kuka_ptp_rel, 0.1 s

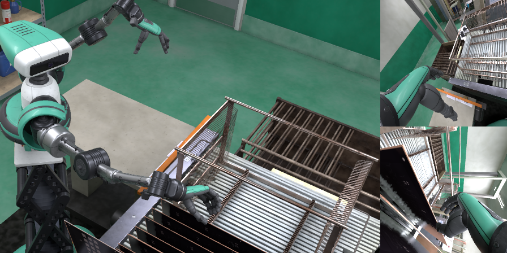R joints 95 61 -15 27 57 -83 -109, 484 -745 403, 50 -51 -69, 70 71 -1, 31, tips 15 24 124, 21 70 125, 4 69 125, -12 70 122, -28 72 109. L joints 127 -6 -56 49 66 -115 50, 426 -67 602, 0 0 -100, -100 0 0, 96, tips 15 12 123, 21 -106 124, 4 -106 125, -13 -107 122, -28 -104 102. Torso joints 442. Camera 43 -1737 1606, 26 74 -62, 96 -25 10

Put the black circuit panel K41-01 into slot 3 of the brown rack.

R: PTP_REL {A1 0.55, A2 -0.76, A3 -0.28, A4 -2.04, A5 -0.31, A6 1.29, A7 -1.13}
R: GRIP(23.9)
R: SET_thumb({thumb_x 0.0, thumb_y 1.7, thumb_z 0.0})
R: SET_index({index_x 0.0, index_y -1.2, index_z 0.0})
R: SET_middle({middle_x 0.0, middle_y -1.7, middle_z 0.0})
R: SET_ring({ring_x 0.0, ring_y -1.4, ring_z 0.0})
R: SET_little({little_x 0.0, little_y -1.4, little_z 0.0})
L: PTP_REL {A1 -0.04, A2 0.09, A3 0.01, A4 0.10, A5 0.01, A6 -0.01, A7 0.01}
